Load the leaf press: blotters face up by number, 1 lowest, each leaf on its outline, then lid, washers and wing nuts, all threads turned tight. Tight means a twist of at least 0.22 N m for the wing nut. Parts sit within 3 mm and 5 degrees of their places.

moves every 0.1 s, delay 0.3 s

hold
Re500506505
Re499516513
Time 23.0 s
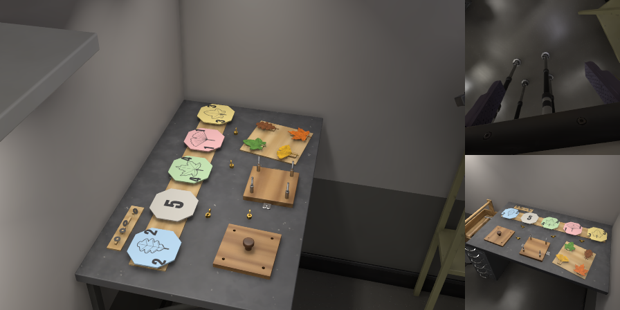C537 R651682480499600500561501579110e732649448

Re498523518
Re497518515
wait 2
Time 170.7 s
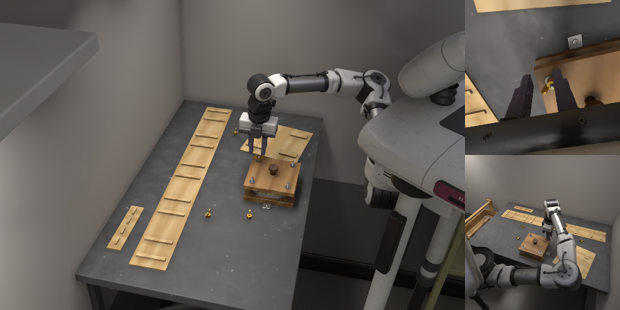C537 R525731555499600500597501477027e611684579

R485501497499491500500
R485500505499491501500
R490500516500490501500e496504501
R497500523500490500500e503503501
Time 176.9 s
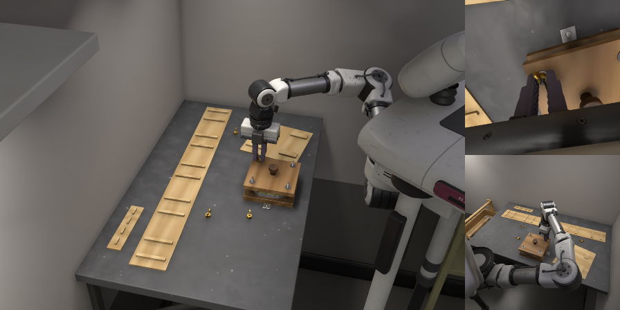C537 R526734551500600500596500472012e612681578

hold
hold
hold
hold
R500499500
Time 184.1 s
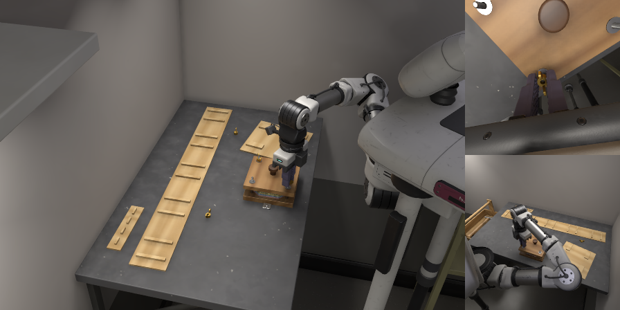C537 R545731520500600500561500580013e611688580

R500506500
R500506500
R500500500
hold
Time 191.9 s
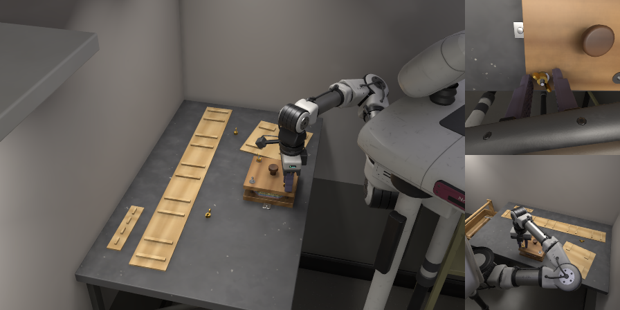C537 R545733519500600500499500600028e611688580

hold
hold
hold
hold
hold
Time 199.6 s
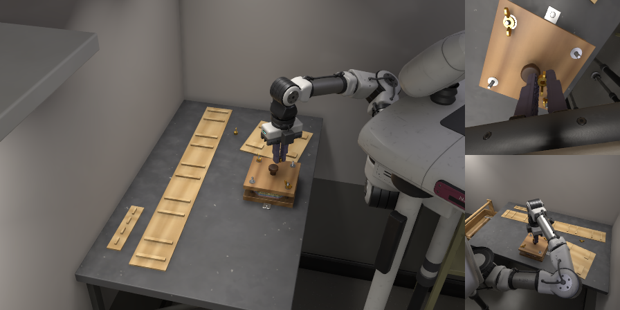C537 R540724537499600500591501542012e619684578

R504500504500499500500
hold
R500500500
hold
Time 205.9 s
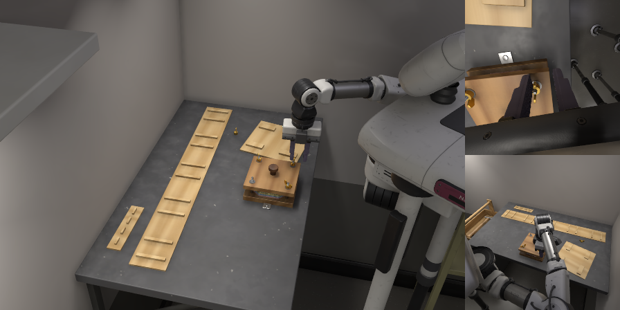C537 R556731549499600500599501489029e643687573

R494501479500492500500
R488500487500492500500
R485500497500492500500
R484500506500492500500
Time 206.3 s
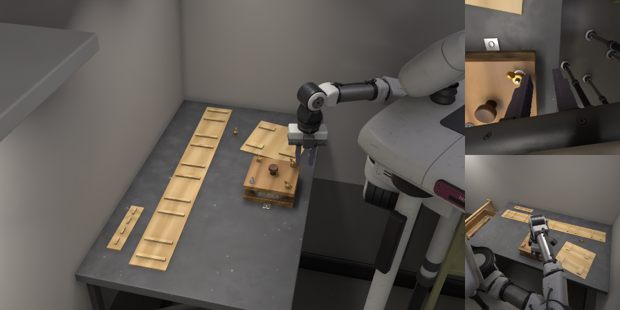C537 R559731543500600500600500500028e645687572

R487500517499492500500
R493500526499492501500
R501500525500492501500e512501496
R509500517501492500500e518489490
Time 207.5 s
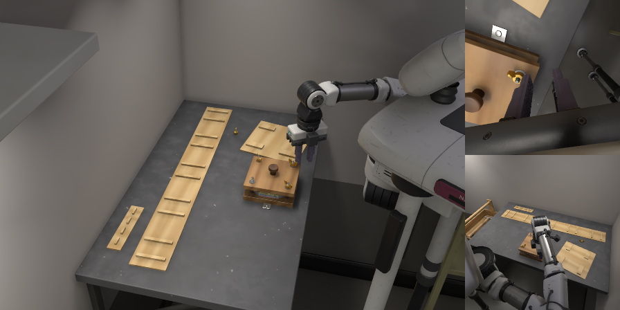C537 R560731545499600500593500536028e646688572

R482500512499492500500
R484500521500492500500
R493500524500492501500e501506501
R503500519500492501500e511499495
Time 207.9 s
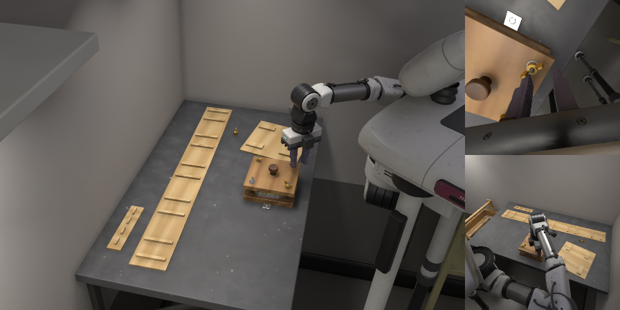C537 R554732544500600500589500546028e639688574

R511500512501492500500e518492491
R515500505501492500500e518495491
R518500494500492500500e517501493
R517500484500492500500
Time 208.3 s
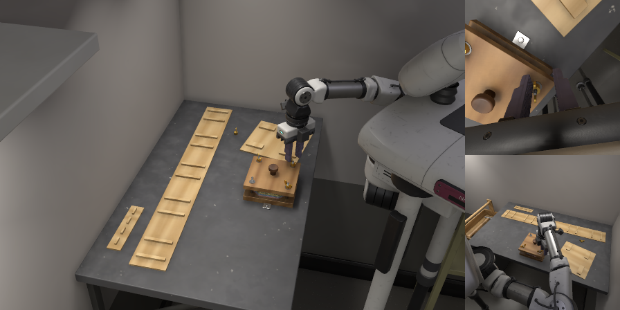C537 R552732552500600499582501557029e638689575

R510501480500492499500
R500501483500492499500
R490500489500492499500
R484500494500492500500
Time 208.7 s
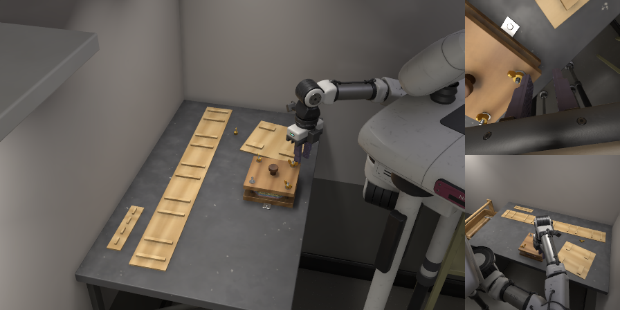C537 R559732548499600500575500566028e645689572

R479500504500492500500
R479501512499492500500
R488503507
R500505495
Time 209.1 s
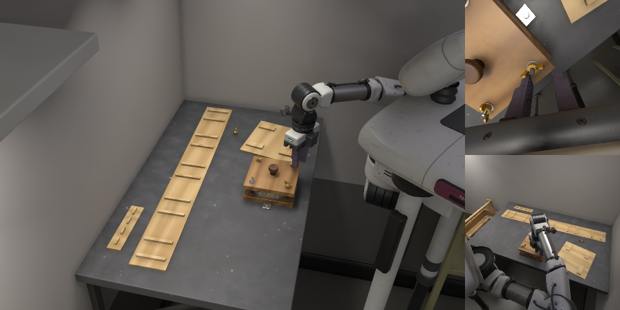C537 R555732545500600501567499575028e640688574

R504504492
hold
hold
hold
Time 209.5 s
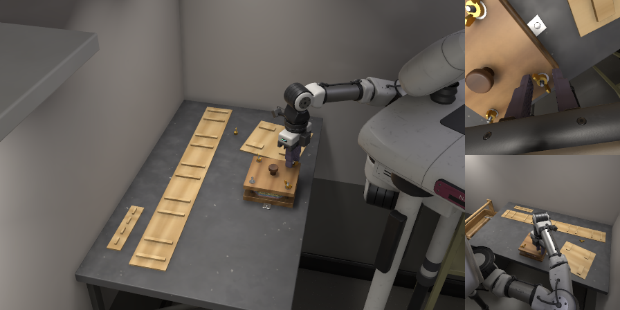C537 R551733545500600500562500578028e635690576

R500500500500499500472
hold
hold
hold
hold
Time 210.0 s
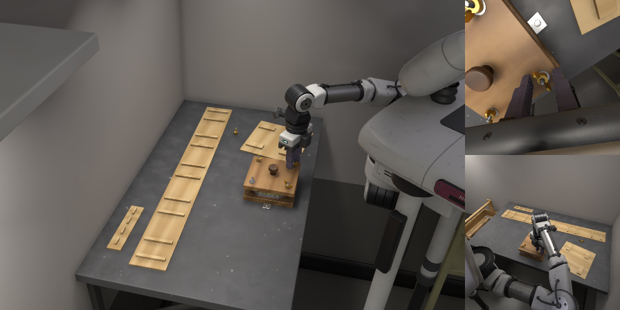C537 R551734545500600500562500579028e635690576

hold
R500500500500503500500
R500500500500517500500e504487495
R500500500501533500500
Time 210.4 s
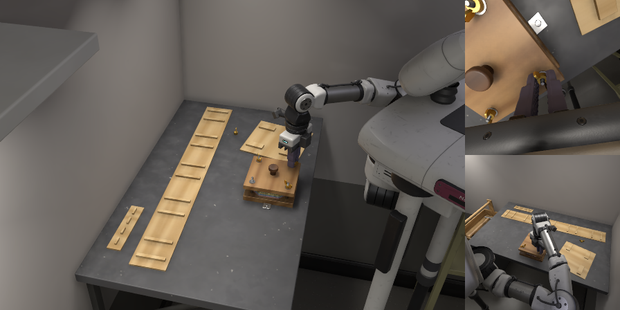C537 R551734545500600500562500579012e635690576

R500500500501545500500
R500500500500551500500
R500500500500552500500e503487494
R500500500501549500500e502491496
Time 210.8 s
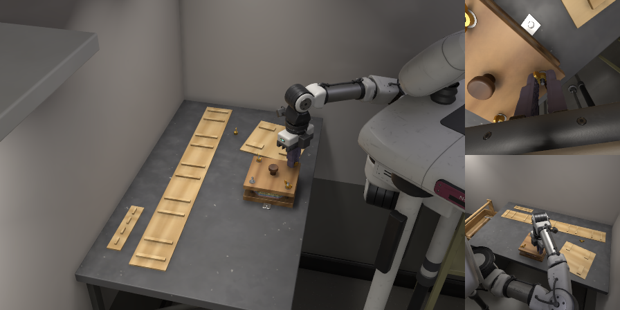C537 R551734545500600500579500561012e636685575

R500500500501543500500e501497499
R500500500501536500500e500502501
R500500500500527501500
R500500500500520501500
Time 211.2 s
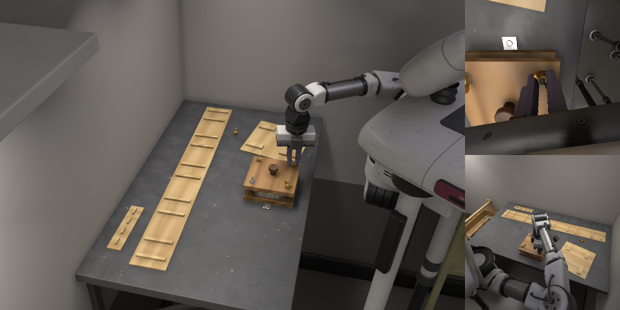C537 R551734545500600500600500491012e638679572

R500500500500512500500
hold
hold
R500500500500501500513
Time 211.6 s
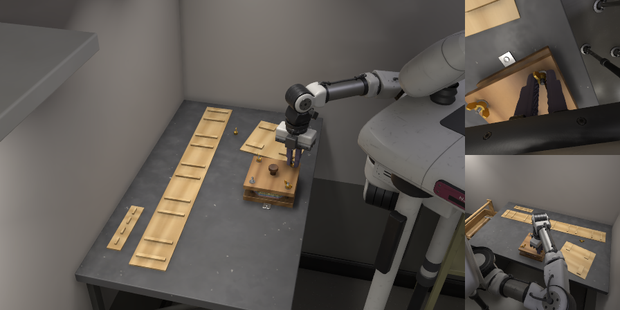C537 R551734545500600500589500454012e638678571

hold
hold
hold
hold
hold
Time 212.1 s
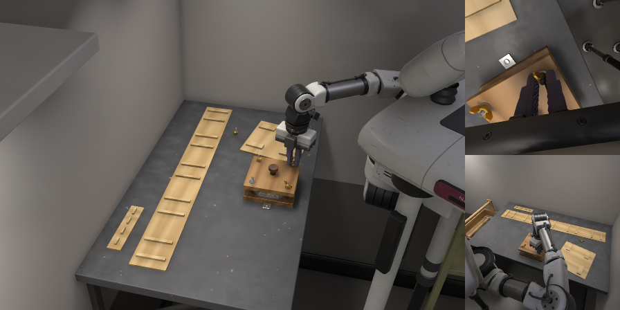C537 R551734545500600500586500449012e638678571

R500499500
R500492500
R499485501
R493483510500498500500
R485486521500496500500
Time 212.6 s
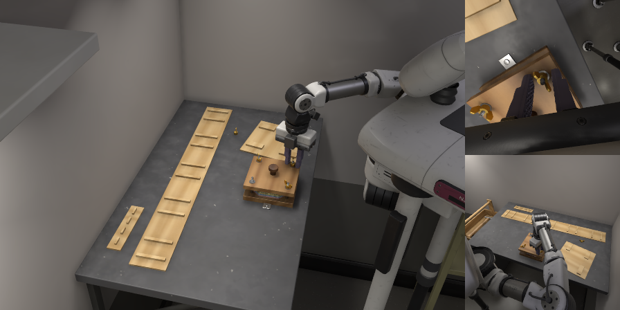C537 R551733545500600500585500448025e639678571

R476494534500494500500
R470502543500492500500
R466508549500491500500e472510512
R465510552500490500500e470512512
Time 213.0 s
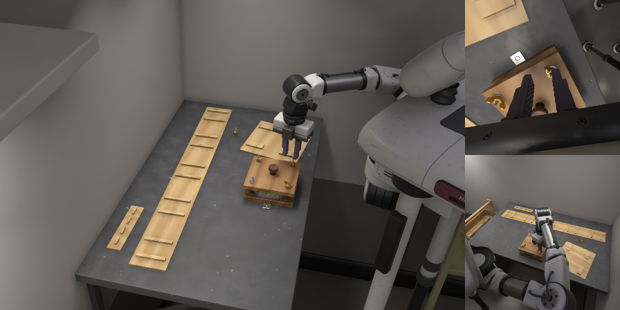C537 R548727550500600500587500451025e636676571

R464510554501490500500e467513511
R463511554501490501500e465512509
R463512554501490501500e463514508
R463511553501490501500e460513506
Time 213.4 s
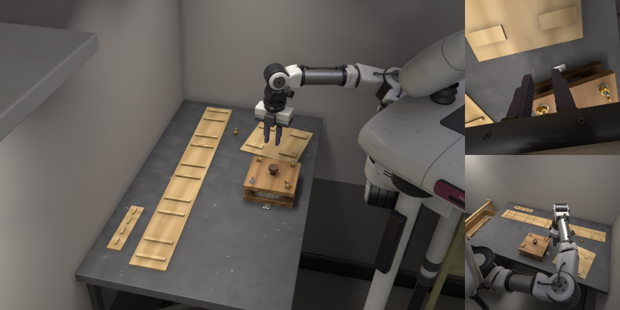C537 R535729570500600499593499462025e624681576

R465511550501490500500e459512503
R468510546501491500500e460510500
R476508535500494501500e468508499
R484505524501496501500
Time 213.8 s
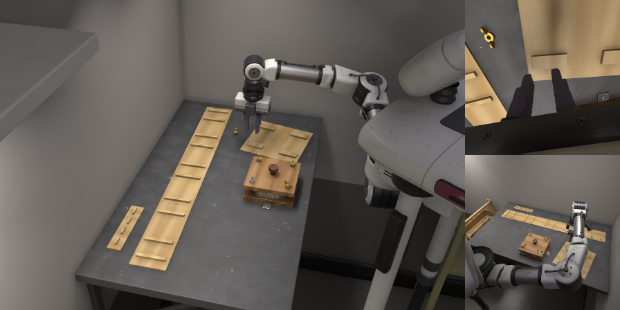C537 R519734593500600499597500476025e608687580

R492502512
hold
hold
hold
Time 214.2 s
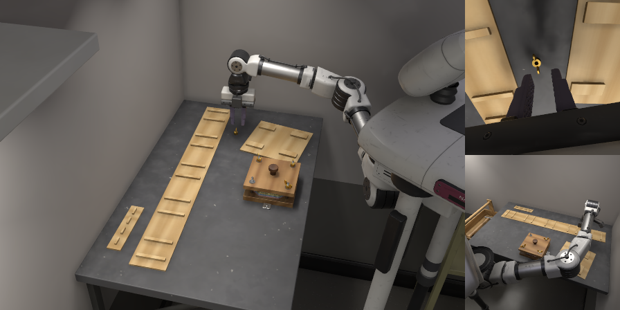C537 R509737608500600499599500486025e594690580

R499508501500499500500
R498517501
R498522501
R499521501
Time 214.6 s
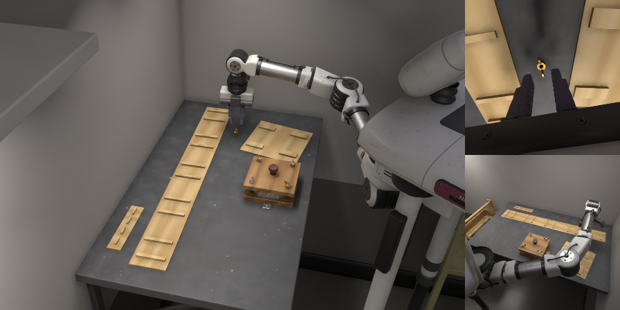C537 R508738609500600500599500486025e593690580

R500518500
R500514500500500500475
R500508500
hold
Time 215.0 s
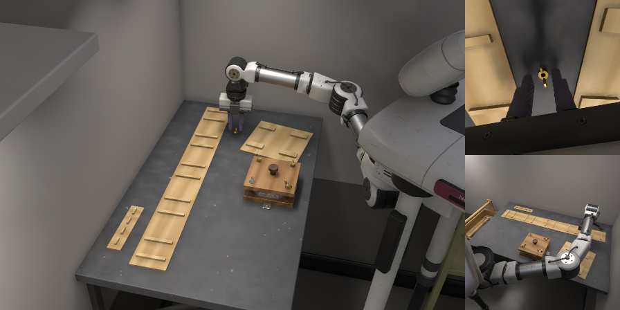C537 R508746610500600500599500487025e593695581

hold
R500498500
R500489500e500491498
R500477500e499485497
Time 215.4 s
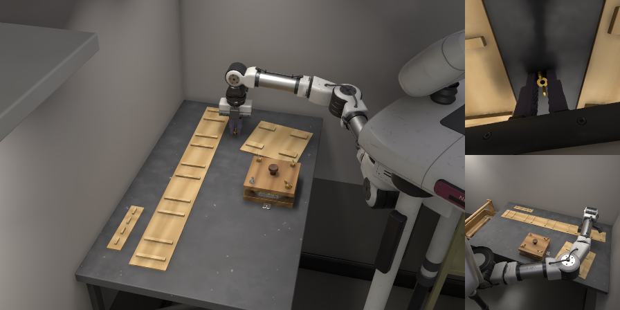C537 R508750610500600500599500487013e593697581

R501461498500499500500e497481496
R501450495500498500500e497476494
R501452490500497500500e498478494
R502463484500495500500e502481495
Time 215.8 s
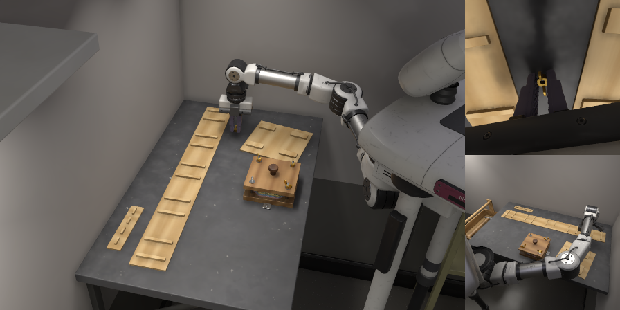C537 R508745610500600500599500487013e593694581

R504481474500492500500e509488498
R506493463500488500500e515496501
R507499451499484500500e516499502
R508500442499481499500e516498501
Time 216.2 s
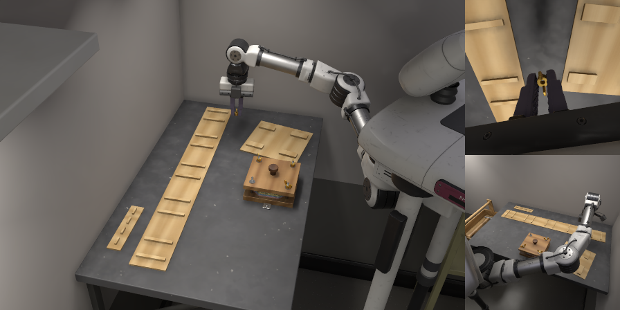C537 R508726606500600500600500492013e593685578

R510501438500479499500e513497500
R510501436500479500500e509498500
R510500436499479500500e504499500
R509500436499479499500e498499500
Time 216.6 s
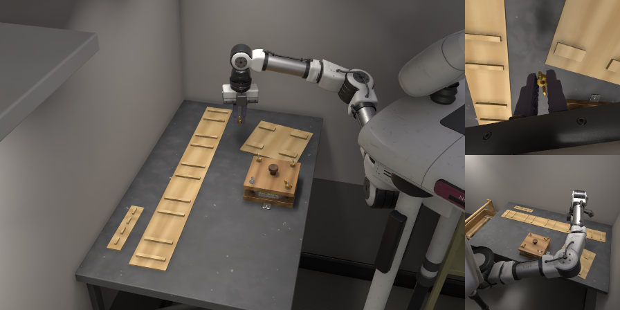C537 R510724589500600500599500511013e600683579

R509501436499479499500e493499499
R509501436499479500500e489500499
R508501439499480500500e485498498
R507500446500482500500
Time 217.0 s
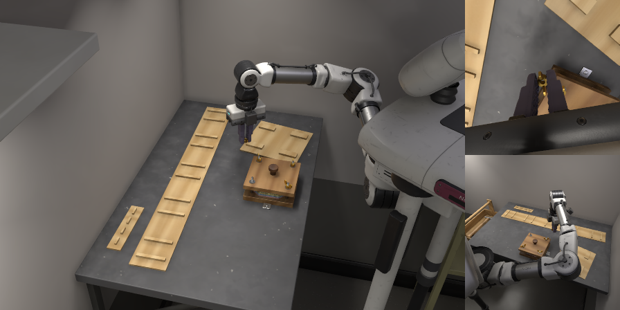C537 R515724558500600501590500544013e602682578

R506500459500487500500
R504500474499492500500
R501500487499496500500
R500500494
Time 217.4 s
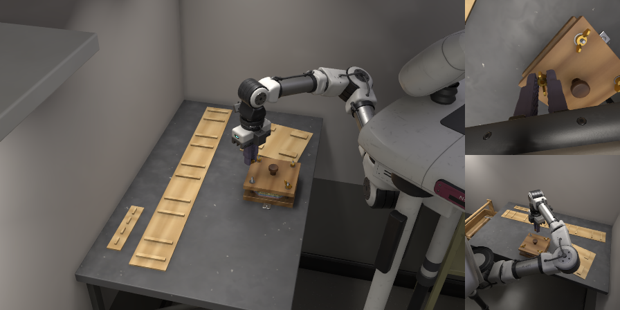C537 R519724533500600501573500568013e596681577

R500500498500499500500
hold
hold
R500502500
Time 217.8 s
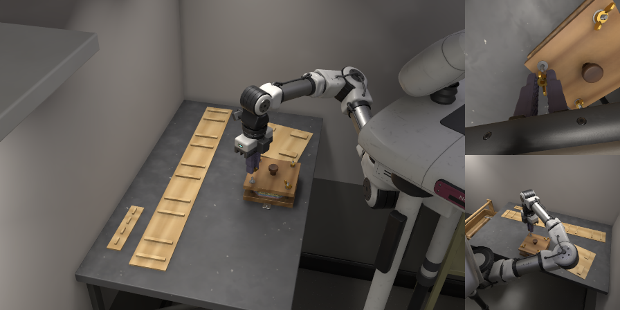C537 R520724525500600500568500574013e593681577

R500504501
R499505501
R499505501
R499506500
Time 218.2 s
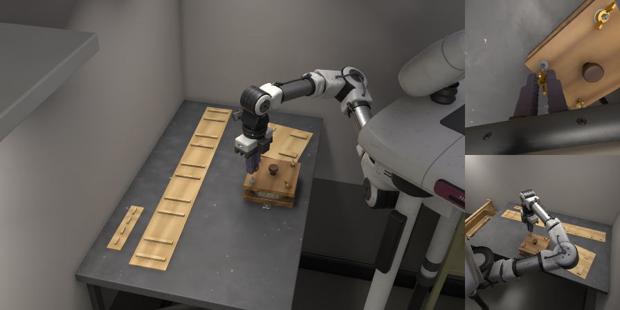C537 R520724525500600500567500574013e593681577

R500506500
R500506500
R500505501
R500505500
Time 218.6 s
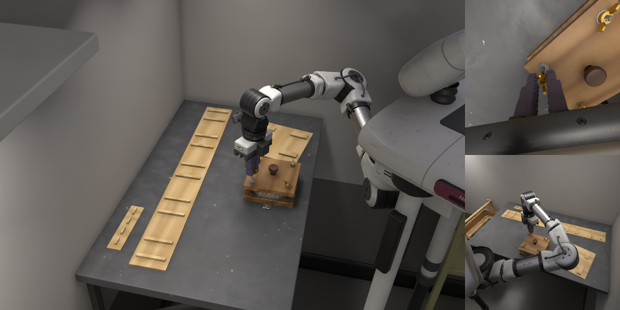C537 R519727525500600500567500574013e593682577

R500505500
R500505500
R500503500
R500502500
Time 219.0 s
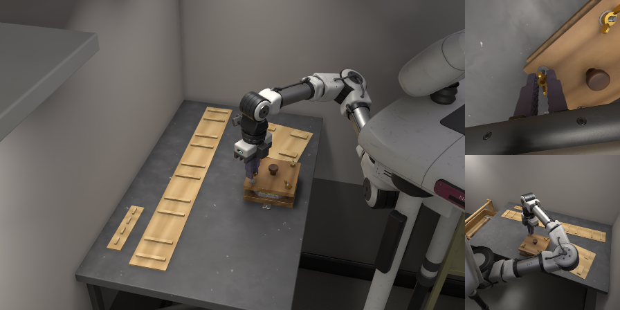C537 R519729526500600500567500574013e593683578

R500502500
R500503500
R500504500
R500505500
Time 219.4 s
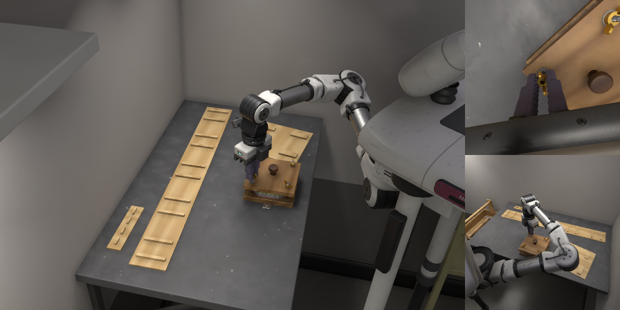C537 R519731525500600500567500574013e592684578

R500505500
R500505500
R500505500
hold
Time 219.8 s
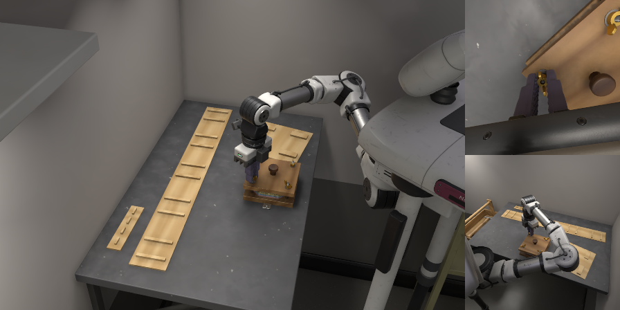C537 R519732525500600500567500574013e592685578

hold
R500500500
hold
hold
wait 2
